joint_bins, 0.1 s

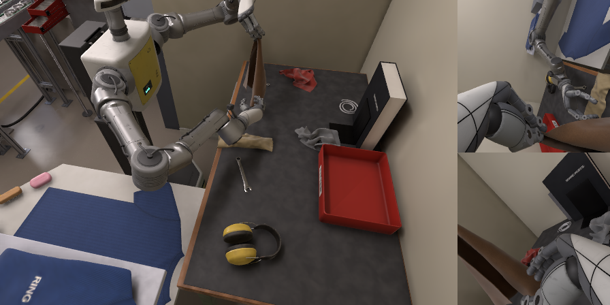R joints 69 63 -76 121 117 2 48, 581 -4 1075, -32 93 -20, 95 32 0, 31, tips 15 27 134, 25 75 135, 7 74 135, -11 75 131. L joints 70 57 -18 124 95 -76 -27, 575 107 1301, 60 -21 -78, 16 98 -13, 0, tips 18 -46 134, 29 -53 135, 6 -53 136, -11 -52 132. Torso joints 718. Base. Camera 686 -881 1820, -14 61 -78, 98 22 -1

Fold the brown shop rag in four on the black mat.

135 127 120 129 134 135 124 77 128 128 128 128 128 128 128 128 128 128 128 128 128 127 127 126 128 128 126 0 128 128 128 128 128 128 128 128 128 128 128 128 128 128 128 128
